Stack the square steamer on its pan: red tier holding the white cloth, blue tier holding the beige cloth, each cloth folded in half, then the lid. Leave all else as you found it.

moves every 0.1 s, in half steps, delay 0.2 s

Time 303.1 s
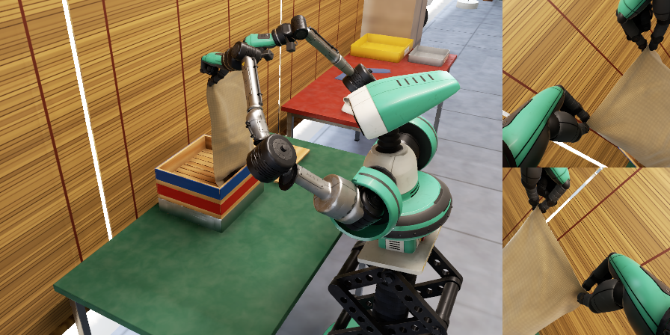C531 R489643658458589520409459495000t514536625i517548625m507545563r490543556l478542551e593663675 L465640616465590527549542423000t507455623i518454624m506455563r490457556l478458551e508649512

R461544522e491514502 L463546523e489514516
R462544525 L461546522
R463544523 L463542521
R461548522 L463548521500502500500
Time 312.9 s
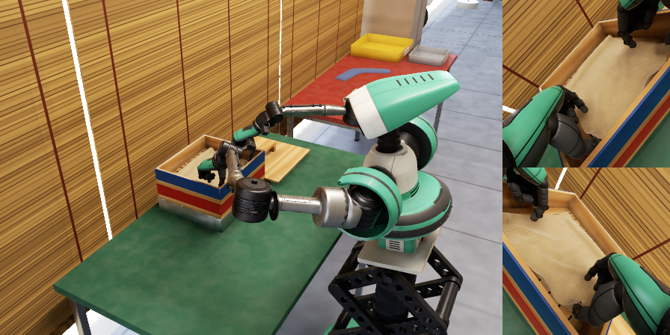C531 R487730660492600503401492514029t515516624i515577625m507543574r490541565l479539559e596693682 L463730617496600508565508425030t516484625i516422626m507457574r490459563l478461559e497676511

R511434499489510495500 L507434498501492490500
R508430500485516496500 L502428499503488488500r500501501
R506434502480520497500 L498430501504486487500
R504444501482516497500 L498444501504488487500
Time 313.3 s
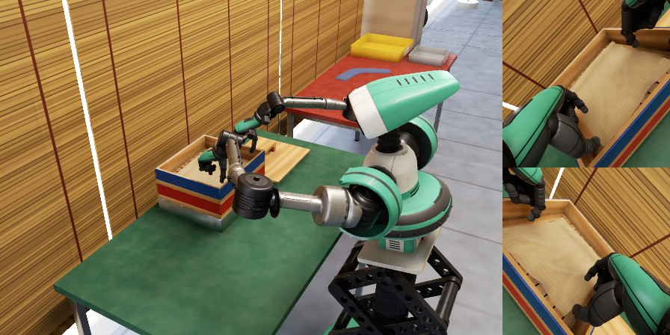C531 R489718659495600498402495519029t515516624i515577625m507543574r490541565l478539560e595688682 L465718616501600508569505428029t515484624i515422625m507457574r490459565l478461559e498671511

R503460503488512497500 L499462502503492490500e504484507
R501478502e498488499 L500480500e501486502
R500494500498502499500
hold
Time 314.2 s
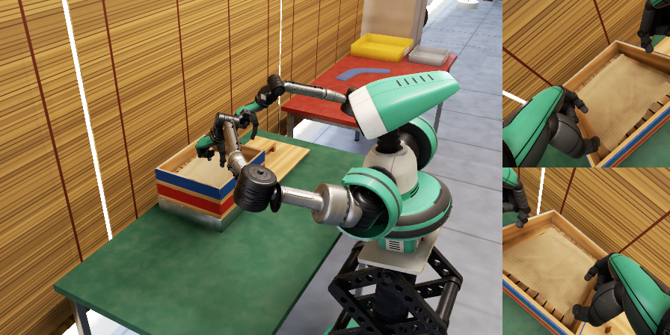C531 R490707659496599487405500531029t515516624i515577625m507543574r490541566l478539560e594684681 L465707616509599511574500433029t515484624i515422625m507457574r490460566l478461559e499668512

R514500539504504501500 L491498495496520513500
R518500548504504501500 L490498493495526519500
R519500553504504499500 L488498492494528521500
R518502555504506499500 L488498492492530521500
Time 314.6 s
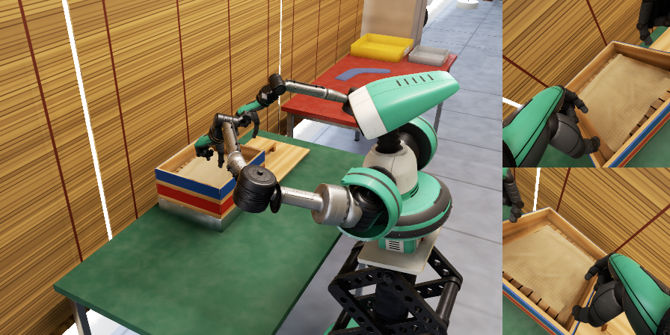C531 R492708665495599489405499533032t515514624i515579625m507543574r490541566l478539560e597685683 L463707615502600508566504425029t515484624i515422625m507457574r490460566l478461559e499669511

R519502557 L488498492492530523500
R520502555502504501500 L487498494494530523500
R520502555504506499500 L486498492494530521500
R519502557504506499500e521494506 L486498492494530521500e501500490
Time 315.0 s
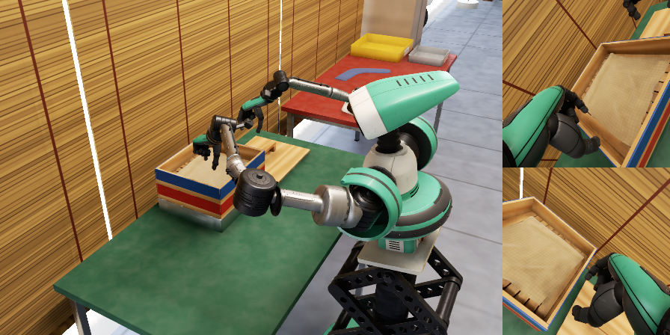C531 R496708678495599491407499536032t515514624i515579625m507543574r490541566l478539560e602686685 L460707614487599503547509412029t515484624i515422625m507457574r490460566l478461559e498670509

R518500555504506499500 L486498492492530523500
R520502555504506501500 L488498492492530523500
R520510555504506501500 L488500490494530521500
R517516557504506499500 L486500490494530521500
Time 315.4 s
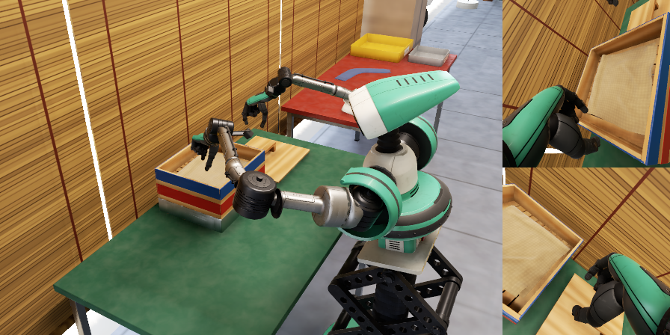C531 R500708690495600494408498540032t515514624i515579625m507543574r490541566l478539560e607686686 L456706612471596502524510403029t515484624i515422625m507457574r490460566l478461559e499671507

R517526557504504499500 L486500490492530521500
R518536555504504499500 L486498492492530521500
R519548557504506501500 L486498492494530523500
R519558557504506501500 L486500490494532523500
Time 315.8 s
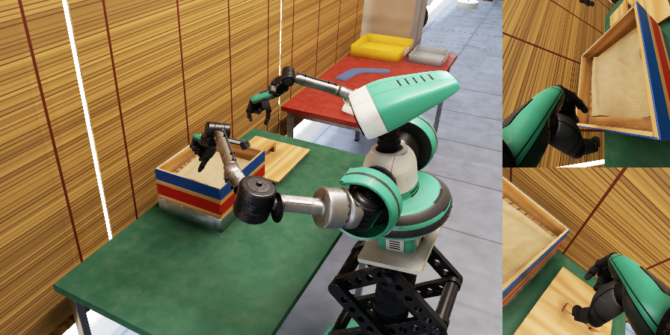C531 R504713702495600497410497543032t515514624i515579625m507543574r490541566l478539560e611688687 L452706610457590506500506400029t515484624i515422625m507457574r490460566l478461559e498673505

R520564555504506499500 L486500490492532521500
R518566555504504499500e516514502 L484500489492530521500
R518564555504504501500 L484500489494528521500e500506494
R517560550504506501500 L486498492495526519500e502500492
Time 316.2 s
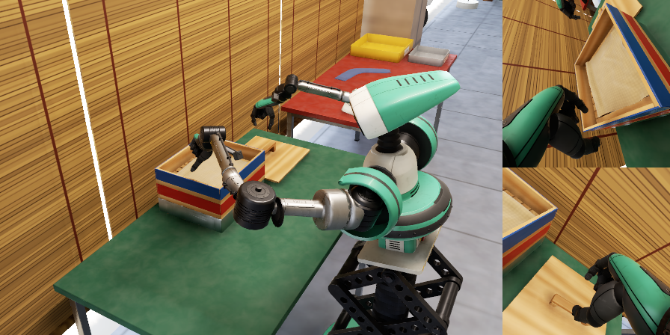C531 R508726715495600500412496547032t515514624i515579625m507543574r490541566l478539560e615692687 L448706608444582513477499403029t515484624i515422625m507457574r490460566l478461559e498676503

R515546537 L491498493496522515500e502500494
R510532525502502501500 L493500494497514512500e499508498
R504516514 L497500497498508506500e498508501
hold
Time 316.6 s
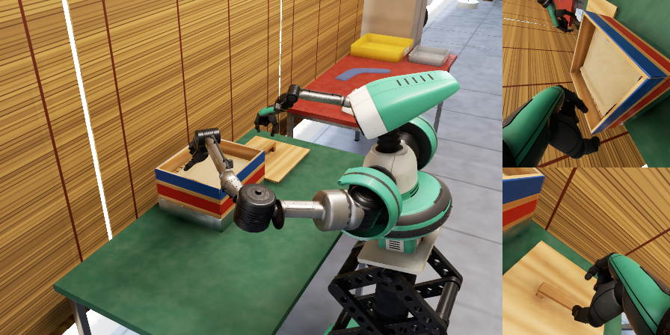C531 R511738724495600502413494549032t515514624i515579625m507543574r490541566l478539560e616695687 L446706607436574520460491409029t515484624i515422625m507457574r490460566l478461559e499677501

L501498498
hold
R501502498
R501518498
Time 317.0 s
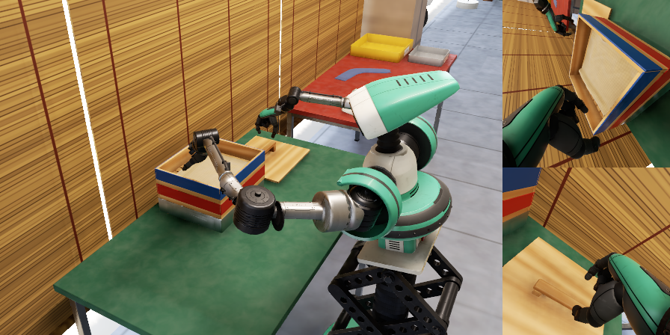C531 R512739726495600503413494549032t515514624i515579625m507543574r490541566l478539560e616695687 L445705607436574522458490410029t515484624i515422625m507457574r490460566l478461559e498677501

R500538500501502498500
R500556500
R501564498t500503500i500498500
R501556498t500506500i500495500
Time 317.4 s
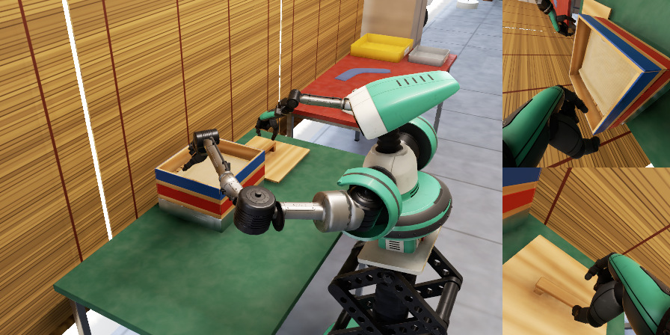C531 R512745725496600503413495550032t515514624i515579625m507543574r490541566l478539560e616698687 L445705607436574522458490410029t515484624i515422625m507457574r490460566l478461559e498677501

R500542500t501516498i501485498m500500498r500500498l501500498
R500524500t500503500i500497500m500500501r500500501l501500500
Rt500497501i500504501
Rl500500501
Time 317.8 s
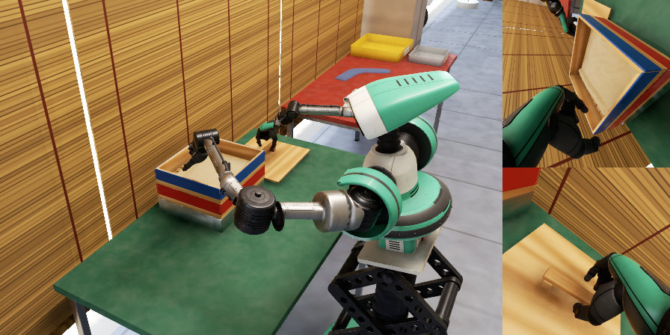C531 R512756725496600503414495550017t515524623i516569624m507543573r490541565l479539559e616701687 L445705607436574522458490410029t515484624i515422625m507457574r490460566l478461559e499677501

hold
Rt500503500i500496500
Rt500507500i500494500
Ri500494500
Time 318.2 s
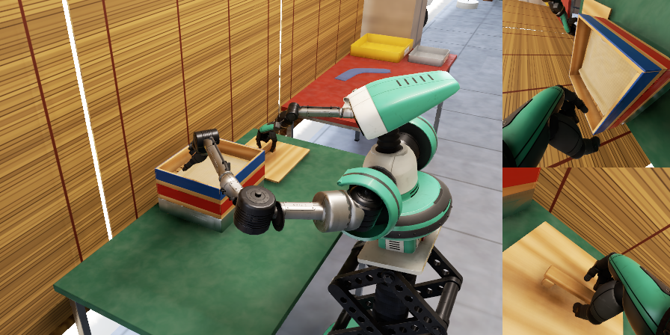C531 R512756725496600503414495550027t515518625i515576626m507543575r490541566l479539560e616701687 L445705607436574522458490410029t515484624i515422625m507457574r490460566l478461559e499677501

Rt500506500i500494500
Rt500505500i500494500
Rt500505500i500494500
Rt500505500i500494500
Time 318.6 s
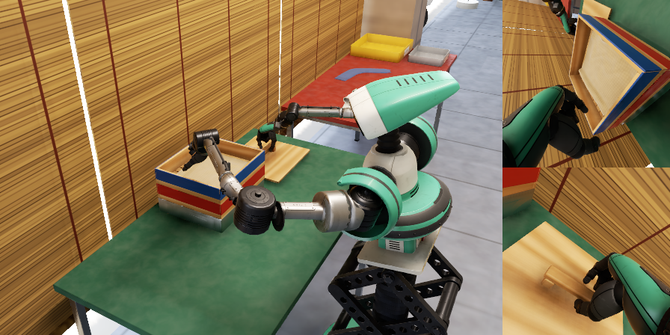C531 R512756725496600503414495550015t515526625i515569626m507543575r490541566l479539560e616701687 L445705607436574522458490410029t515484624i515422625m507457574r490460566l478461559e499677501

Rt500500499i500493500
Rt500500499i501493499
Rt500510497i501491497m500500499r500500499
Rt502526492i504478491m500500497r500500497l500500498
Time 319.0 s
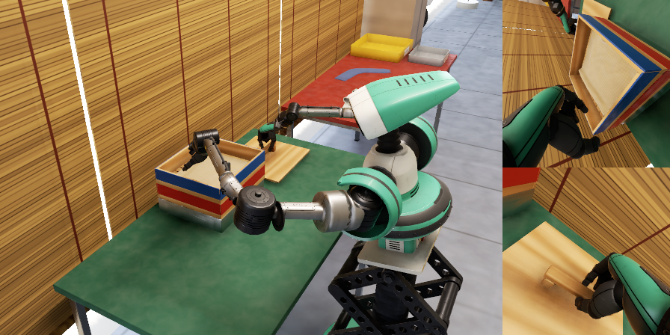C531 R512756725496600503414495550010t515528625i515563626m507543575r490541566l479539560e616701687 L445705607436574522458490410029t515484624i515422625m507457574r490460566l478461559e499677501

Rt505540483i507466482
Rt506542479i508463478m500500497r500500497l501500497
Ri508462478m500500497r500500497
Rm500500497r500500497l501501498
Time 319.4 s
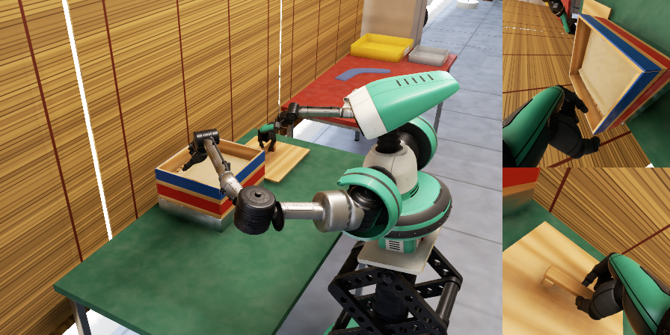C531 R512756725496600503414495550006t515531624i516561625m507543572r490541564l479539558e616701687 L445705607436574522458490410029t515484624i515422625m507457574r490460566l478461559e499677501

Rt505540480m500500497r500500497l500500498
Rm500500497r500500497l500500498
R500496500
R500482500m500500497r500501497l500501498
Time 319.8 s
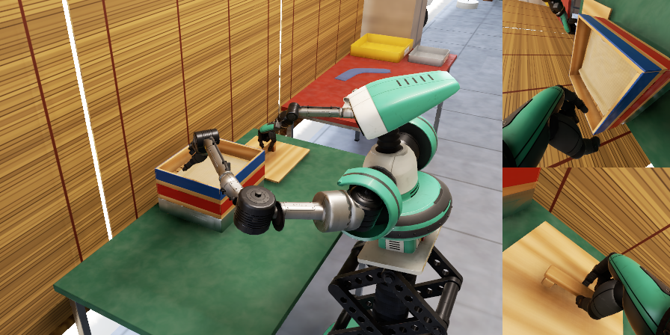C531 R512756725496600503414495550006t515531624i515561625m507544568r490540560l479540555e616701687 L445705607436574522458490410029t515484624i515422625m507457574r490460566l478461559e499677501

R498464499
R498438499m500500497l500501498
R501418498
R502400499m500501498r499501499l500501499e501466502
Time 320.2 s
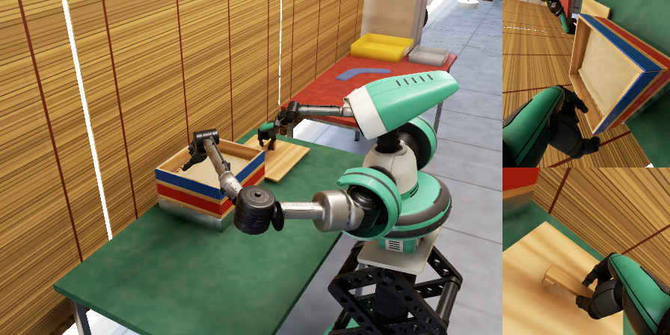C531 R511750725496600503413495550006t515531624i515561625m507544565r490541557l479541552e616699687 L445706607436574521458490410029t515484624i515422625m507457574r490460566l478461559e498677501

R502390499e495464503
R502386499e491462502
R501388498e485464500
R496384493e482462497
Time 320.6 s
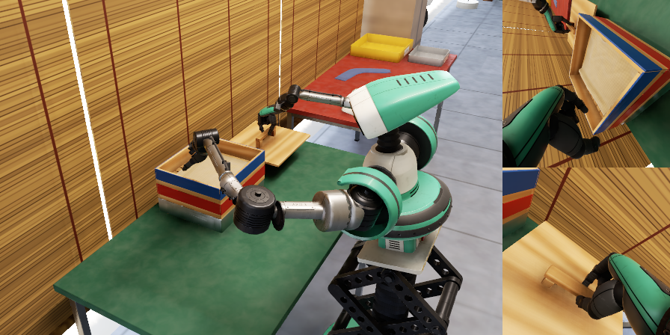C531 R512731725496600503414495550007t515531624i515561625m507545563r490542556l478542551e616692687 L445705607436574521458490410029t515484624i515422625m507457574r490460566l478461559e499677501

R490392483
R473414455
R455442429498500499500
R443468414
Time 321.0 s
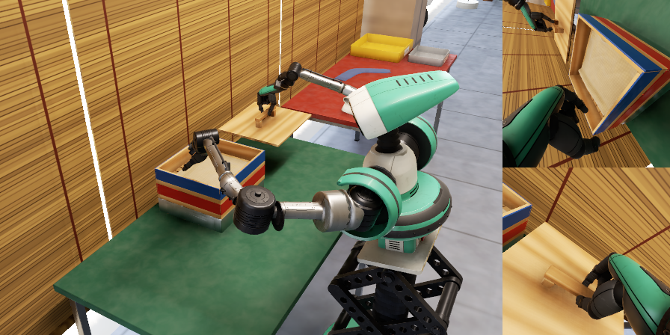C531 R510708723496600503414495550007t515531624i515561625m507545563r490542556l478542551e610685687 L445705607436574521458490410029t515484624i515422625m507457574r490460566l478461559e499677501

R440488411
R438496408e453490483
R439496406e448488479
R441494407e449488475
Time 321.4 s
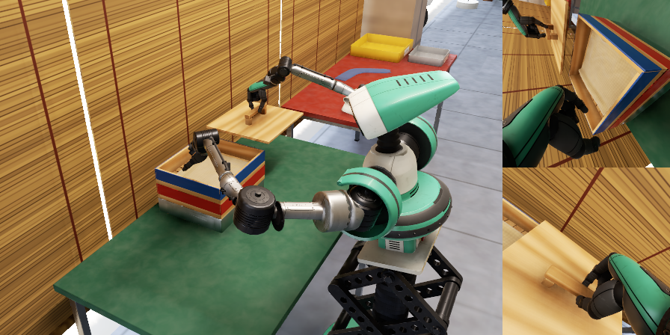C531 R497703705496600502414495550007t515531624i515561625m507545563r490542556l478542551e600683684 L445706607436574521458490410029t515484624i515422625m507457574r490460566l478461559e499677501

R441498407e442492471
R438496408e441490465
R438498408e438490460
R439492406e438486454
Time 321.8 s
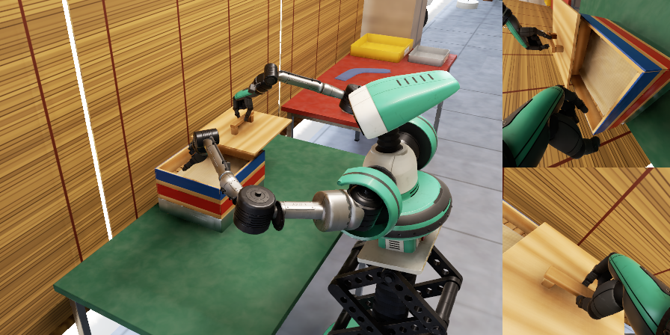C531 R484703685496600502414495550007t515531624i515561625m507545563r490542556l478542551e587681677 L445706607436574521458490410029t515484624i515422625m507457574r490460566l478461559e499677501

R441496407e438490447
R441494407e439488442
R442496409e441490436
R450502420e447494437
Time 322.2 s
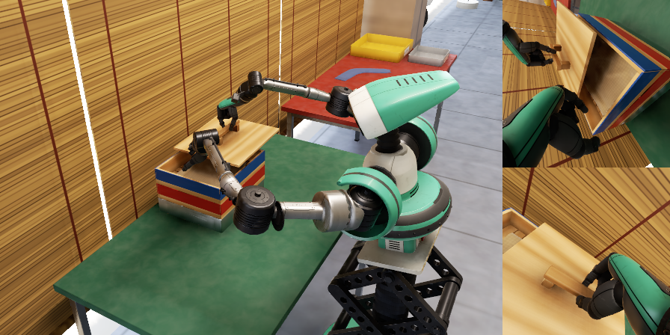C531 R470703665496600503414496550007t515531624i515561625m507545563r490542556l478542551e573678666 L445705607436574521458490410029t515484624i515422625m507457574r490460566l478461559e499677501

R458504434e459496445
R476518460e476506468
R492524483e493512494
R501516498e501508504
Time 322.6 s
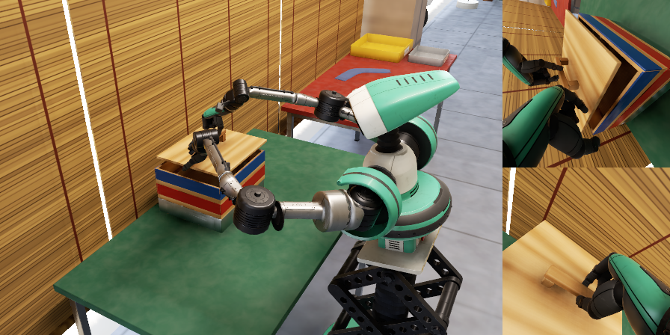C531 R460705649496600503413495550007t515531624i515561625m507545563r490542556l478542551e564678655 L445706607436574522458490410029t515484624i515422625m507457574r490460566l478461559e499677501

Re501502502
hold
hold
hold
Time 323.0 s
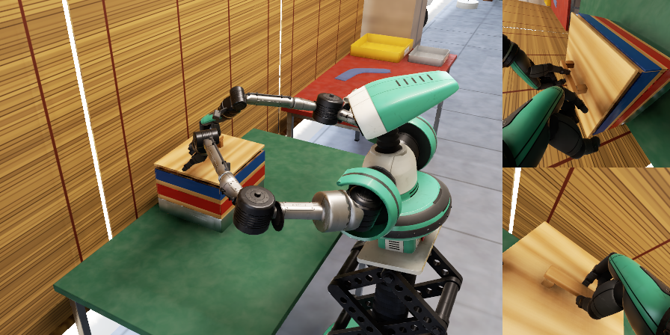C531 R459708648496600503414495550007t515531624i515561625m507545563r490542556l478542551e564679655 L445705607436574521458490410029t515484624i515422625m507457574r490460566l478461559e499677501

R500496500
hold
R502496501
R502498499
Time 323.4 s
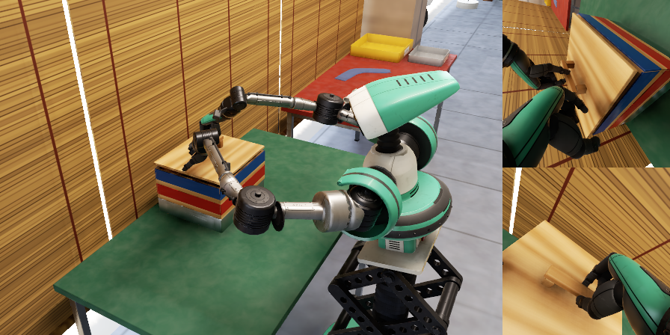C531 R459708648496600503414495550007t515531624i515561625m507545563r490542556l478542551e564679655 L445706607436574521458490410029t515484624i515422625m507457574r490460566l478461559e499677501

R502498499498502499500
R502500501
hold
R502500501
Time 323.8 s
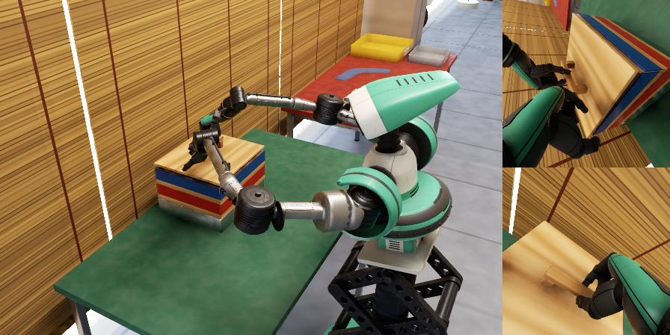C531 R459709648496600502414496551007t515531624i515561625m507545563r490542556l478542551e564679655 L445706607436574522458490410029t515484624i515422625m507457574r490460566l478461559e499677501

R502500499
R502504499
R502506499
R502506501
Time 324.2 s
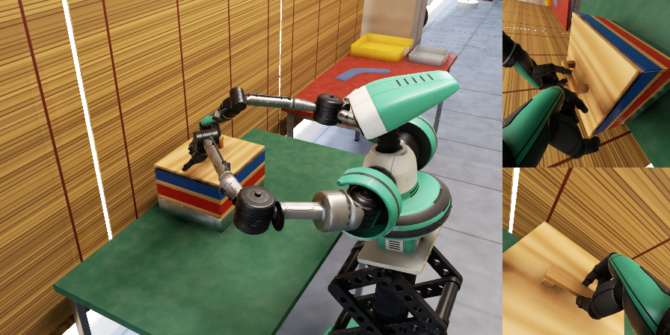C531 R459710648496600502414496551007t515531624i515561625m507545563r490542556l478542551e564680655 L445706607436574521458490410029t515484624i515422625m507457574r490460566l478461559e499677501

R502506501
R502504499
R502502499
R502502499498502499500
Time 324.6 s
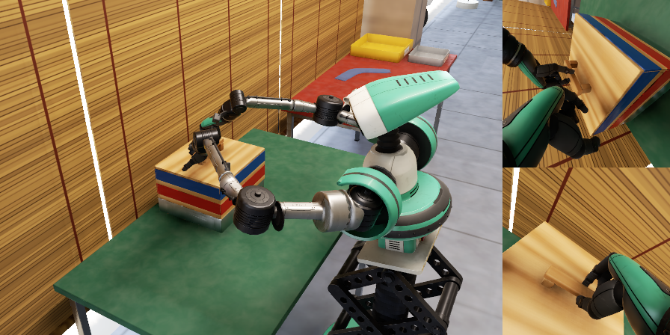C531 R459712648496600502414495551007t515531624i515561625m507545563r490542556l478542551e564681656 L445705607436574522458490410029t515484624i515422625m507457574r490460566l478461559e499677501

hold
R501502498500500500500
R501504498t503521493i504478492
R501502498t501500500i500500501
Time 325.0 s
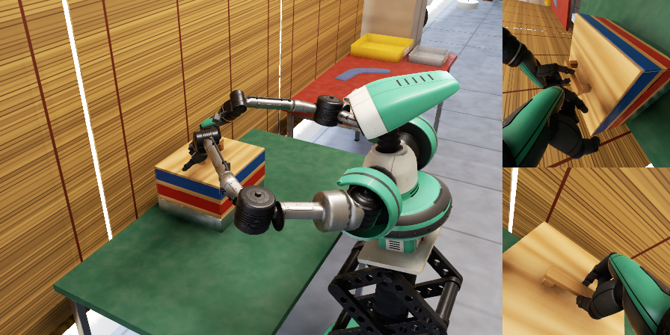C531 R459712648496600501414496552007t514531624i515561625m507545563r490542556l478542551e564681656 L445706607436574522458490410029t515484624i515422625m507457574r490460566l478461559e499677501

Rt500499500i500501500
R500502500t500498500i499501499
R500492500t500498500i500501499
R502478501t500498500i500502500
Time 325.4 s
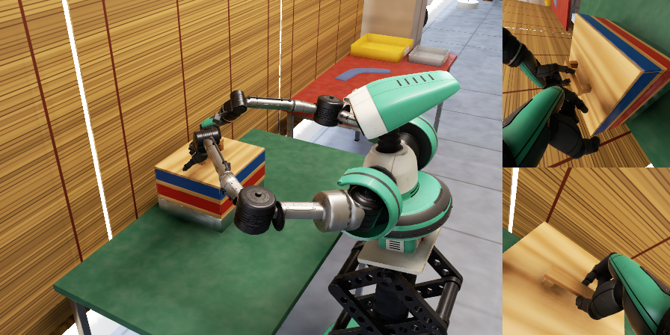C531 R459712648496600501414496551011t514529624i515564626m507545563r490542556l478542551e564681656 L445706607436574522458490410029t515484624i515422625m507457574r490460566l478461559e499677501

R505458497t500493500i500508500m500499504r500498502l500499501 L502498499
R508440494t501489500i500512500r500498506l501497503 L505498495
R527438485t501488500i500512500m499500506l501498505 L518498480
R554450469m499500506l500499503e532474534 L536496460
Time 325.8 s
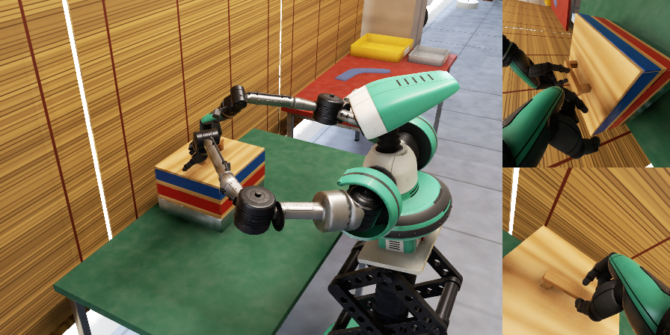C531 R460704648496600501414496551020t515522624i515571626m507544566r490540559l478540553e564678655 L446706606436574522458490410029t515484624i515422625m507457574r490460566l478461559e499677501

R578466457t500497500m499500506r500500502l500500502 L550492445
R588480452m500500505r500500502l500500502 L556492439
R591490450 L557492437
R589496450m500500501r500500502l501500502e536496535 L557494437499500498500
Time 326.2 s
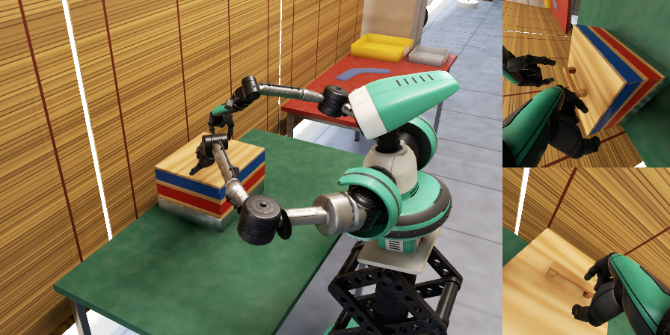C531 R474696639495600502414495551031t515515624i515578626m506544573r490540563l478539557e572674663 L455705596435573522459490410029t515484624i515422625m507457574r490460566l478461559e503678488

R586496451r500500502e532494528 L554494438e536508437
R584496453l500500502e527494522 L551494442e541506443
R571496460l500500501 L544494452
R552498471 L532498465
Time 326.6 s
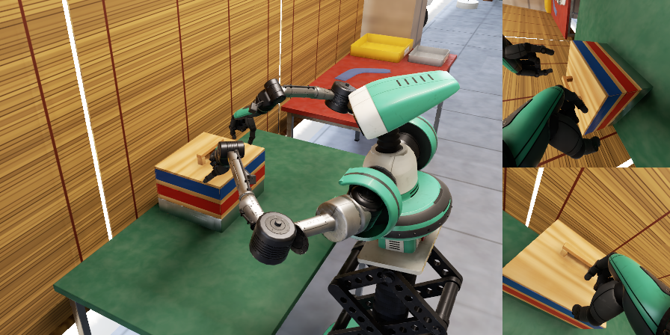C531 R495695628495600502414495551031t515515624i515579626m506544574r490540566l478539559e579673670 L468703581436573521459490410029t515484624i515422625m507457574r490460566l478461559e511680474

R530498483 L518498480
L507500491
hold
hold
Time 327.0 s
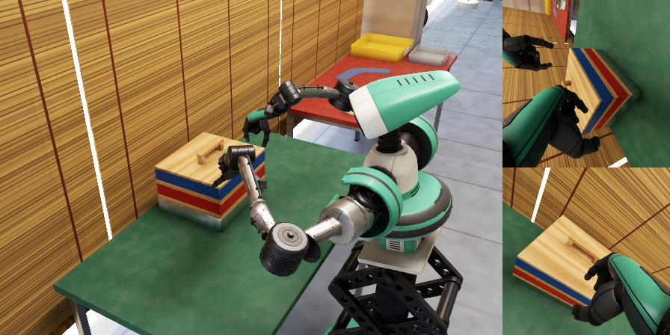C531 R500695625496600502414495551031t515515624i515579626m506544574r490540566l478539559e580673671 L472703577436574521459490410029t515484624i515422625m507457574r490460566l478461559e515682470

hold
hold
hold
hold
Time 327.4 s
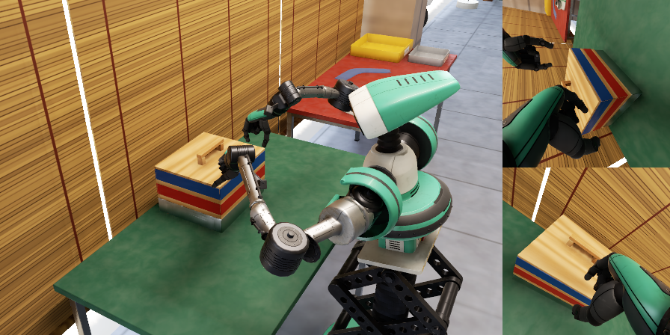C531 R500695625496600501414496551031t515515624i515579626m506544574r490540566l478539559e580673671 L471703577436574521459490410029t515484624i515422625m507457574r490460566l478461559e515682470

hold
hold
hold
hold
